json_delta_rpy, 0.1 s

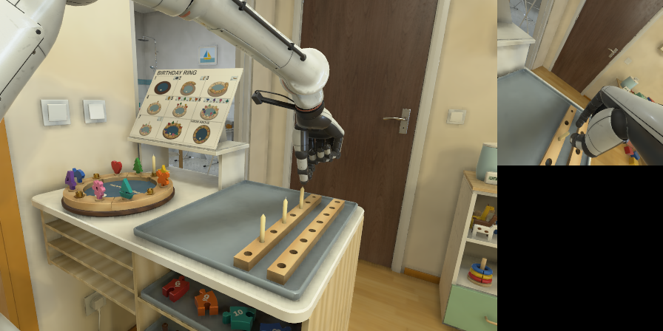R 775 -145 125, 5 0 -100, 100 0 5, 5, tips 22 48 177, 22 85 178, 9 62 105, -14 57 94, -30 55 84. Base. Camera 53 -385 326, 84 49 -24, 51 -86 4

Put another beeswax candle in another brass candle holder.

{"arm": {"position": {"x": -1.0, "y": 4.1, "z": -9.4}}}
